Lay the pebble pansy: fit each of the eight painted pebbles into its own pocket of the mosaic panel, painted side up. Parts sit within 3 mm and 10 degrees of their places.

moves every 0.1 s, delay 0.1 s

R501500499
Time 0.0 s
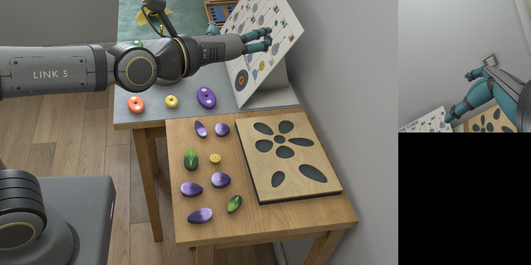C547 R516586390536520591593496464081t513490603i518589604m503590605e407566321

Rm500499500
Ri498500500m500484499
Ri496500500m500463488
Ri496500500m501453468
Ri497500500m502466463
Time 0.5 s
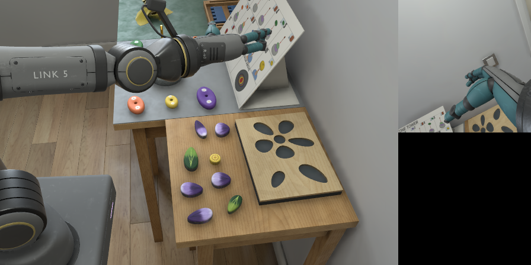C547 R516586390536520591593496464073t513490603i515589604m503561599e407566321

hold
hold
Rm500499494
hold
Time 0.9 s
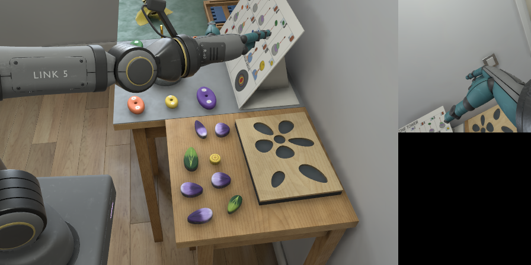C547 R516586390536520591593496464061t513490603i513589604m505537566e407566321

R501502501
R502511505500499501500
R504527513499497503500
R506546520499495505500e528494509
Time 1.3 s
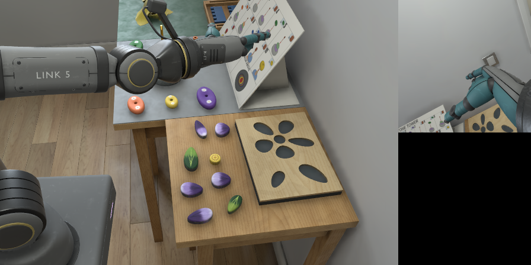C547 R517589392535521591594497465061t513489603i513589604m505536563e407566322

R505565525498494507500e538494514
R502580526496495508500e545496521
R498592522494497508500
R493599515492499507500
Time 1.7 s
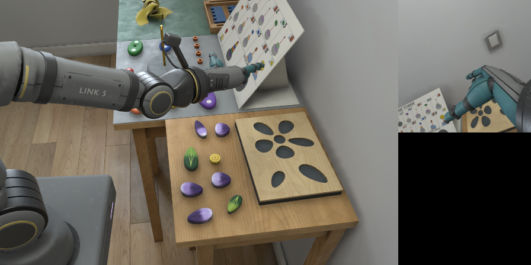C547 R518614401527527593596504471061t513489603i513589604m505536563e420564327

R488602505489502505500
R483597495486504504500e545516537
R480588486483505503500
R480573481483505502500
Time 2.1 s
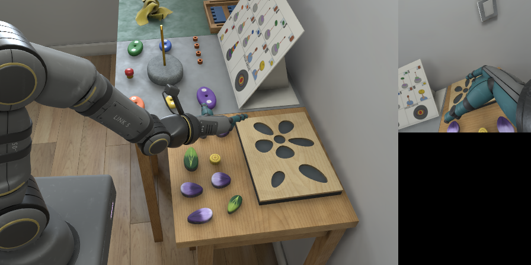C547 R513652403527542587595506468061t513489603i513589604m505536563e439568340

R483555481485504501500
R488536485489502500500
R494518491494501500500
R498506496
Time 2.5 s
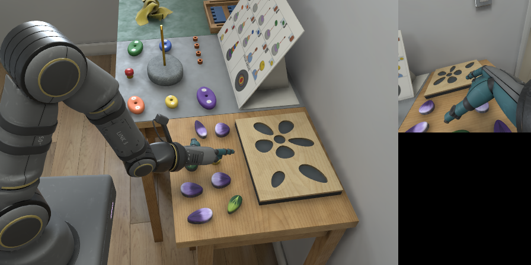C547 R507672396530557577593500464061t513489603i513589604m505536563e448574350

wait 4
R501499499
hold
hold
hold
R500503499t500506501i500495501
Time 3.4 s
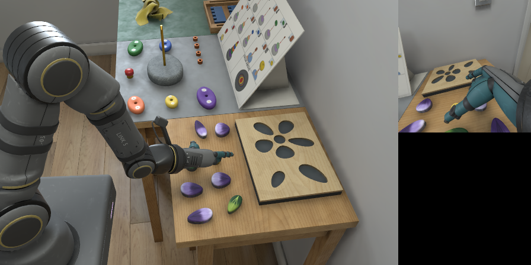C547 R507672396530557576593500463061t513489603i513589604m505536563e449574350

R500507498t500511501i500489501
R500516498t500512501i500488501
R500522498t500512500i500487500
R500523499t500512500i500489500
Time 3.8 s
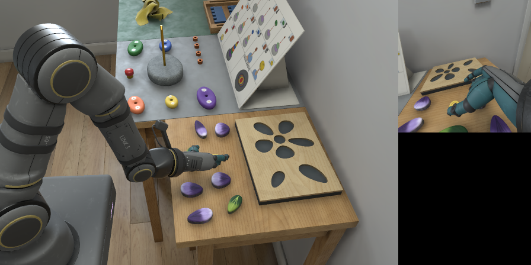C547 R506676395530557576593500463043t513501605i513577605m505536563e451576352

R500518499i500491500m500500499
R500510499t500502500i500499500
Rt500504500i500495500
Rt501515498i501484498m500500498
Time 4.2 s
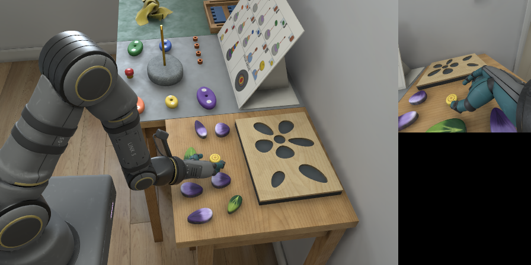C547 R506682395530557576593500463030t513510605i513568605m505536562e456581356

R501500499t500502500i500497500m500500501
Rt500496500i500506500m500500501
hold
hold
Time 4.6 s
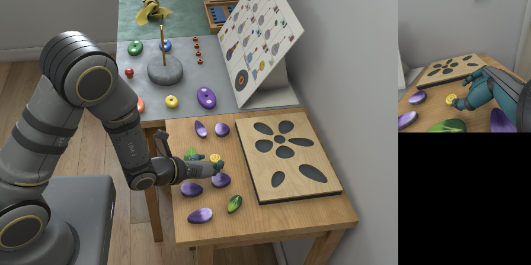C547 R506683395530557576593500463025t513513604i513565605m505536562e456582356

Rt500499500
R501502503
R504505509
R506509514
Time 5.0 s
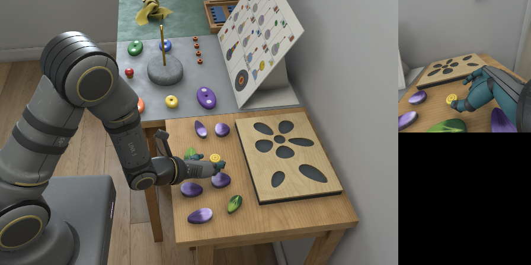C547 R507683396530557576593500463028t513511604i513567605m505536562e456582356

R506511515
R505513513
R504513510
R503512506t500505500i500495500
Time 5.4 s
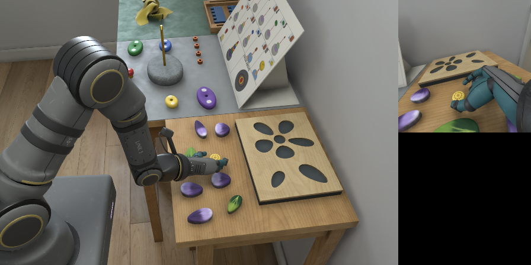C547 R509688401530557576593500463028t513511604i513568605m505536562e459586360

R502510503
R501508501t500505500
R501504500t500504500i500496500
Rt500504500i500496500
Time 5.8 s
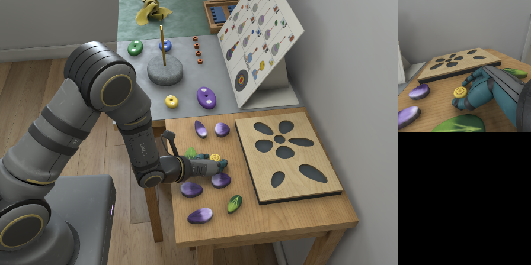C547 R509691403530557576593500463021t513516604i513563605m505536562e461590362

Rt500504500
Rt500504500i500496500
Rt499504500i499496500
Rt500501500i499500500
Rt500505499i500496499m500500499
Rt501510498i502491498m500500497
R501498499t501512497i502488497
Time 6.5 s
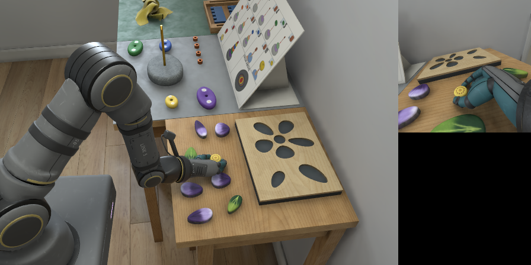C547 R509691403530557576593500463015t513520605i513559605m505536562e461590363

R503491500500502499500m500500497
R508482502500504499500t501512497i501488497m500500497
R519475507500509500500
R530474511500514500500m500500497
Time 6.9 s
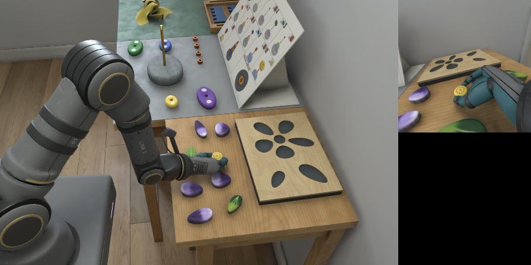C547 R511689403532557575592499461013t513521604i513558605m505537558e460588362

R538478515500519500500
R542484516500521500500
R544489517500522500500m500500498
R544492517500522500500
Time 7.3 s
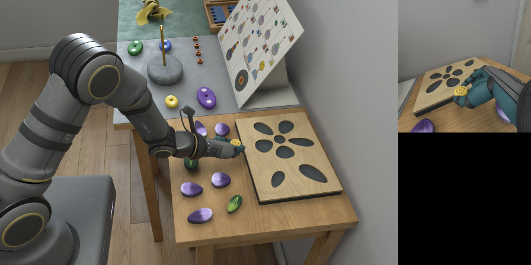C547 R524680408548557567582499442013t513521604i513558605m505537555e457587363

R544496518500521500500
R544499517501521500500m500501499
R541503516500520500500
R536505513500518500500
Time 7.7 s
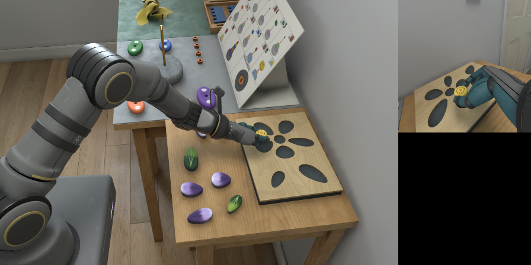C547 R541678415564557551563500422014t513521604i513558605m505537554e460596369

R527509509500514500500
R518510505500509500500
R509507502
hold
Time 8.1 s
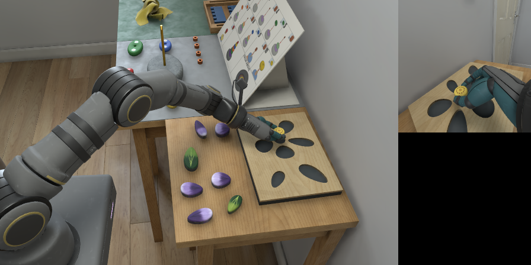C547 R553682419572558538547500412014t513521604i513558605m505538553e465611373

R501500499
hold
hold
R500502500501502499500
R499505500501503500500
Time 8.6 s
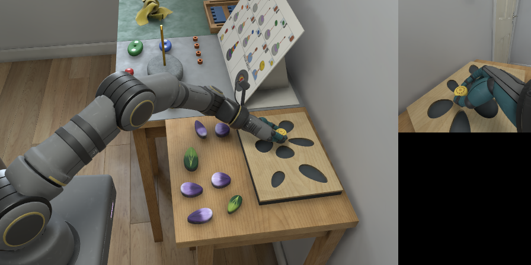C547 R554682419573558537546500411014t513521604i513558605m505538553e466613374

R499508500
R500507499500501500500
R500507499
R500505499t500509498i501491498
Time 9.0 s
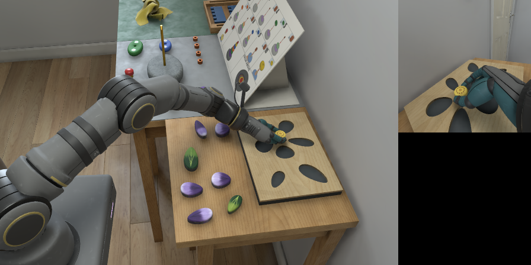C547 R553684419574557536544501410014t513521604i513558605m505538553e466616374

R500504499t500503499i500497499
Rt500499500i500501500
R500501499t500499500i500501500
Rt500498500i500502500
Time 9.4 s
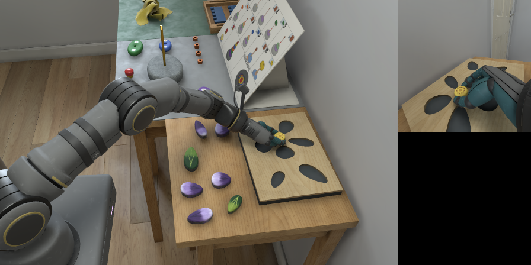C547 R553687419574557536543500410015t513521604i513559605m505538553e466617375

Rt500498500i500502500
Rt500494500i500505500m500500501
Rm500499505
Rm500499506
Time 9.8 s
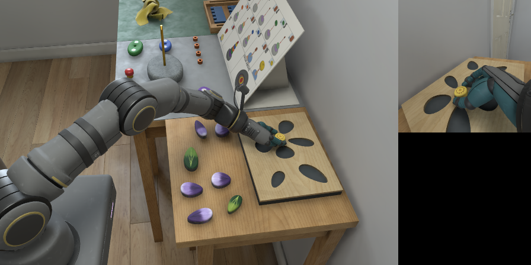C547 R553687419574557536543500410020t513517604i513563605m505538553e466617375

Rm500499506
R498495497m500500504
R494488494500501500500m500500503
R485482485500503501500t500495500i500504500
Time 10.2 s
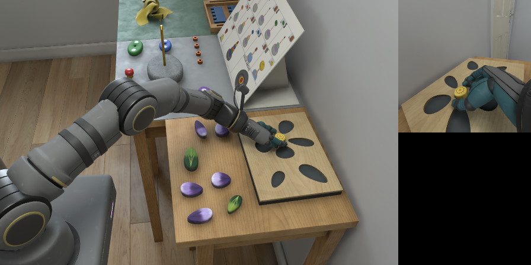C547 R553686419574557536543500410025t513514604i513565605m505536560e466617375

R474481475499505502500
R464484465498506503500
R457488460498507504500i500502500
R455492457498507504500e482461488
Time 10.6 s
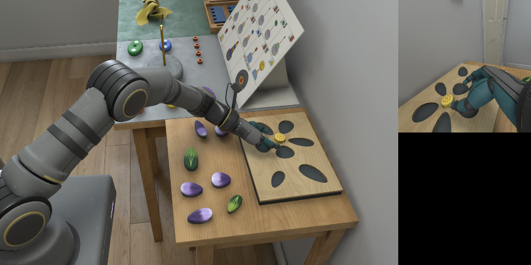C547 R545680411574559532539500408030t512510604i513569605m505536562e463604372

R454495456498508504500e481466488
R454497456498508504500
R454499456499508505500
R454500456499508505500
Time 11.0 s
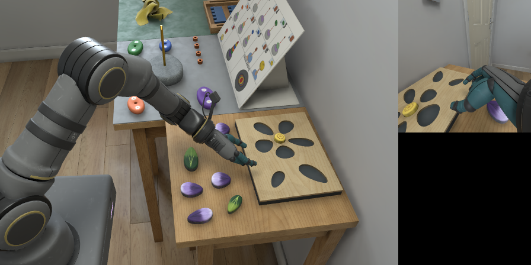C547 R527678395574563524531500405032t512509604i513570605m505536562e456590367

R454501456499508505500
R454503456498509504500
R455504456498509504500
R457505458499508504500
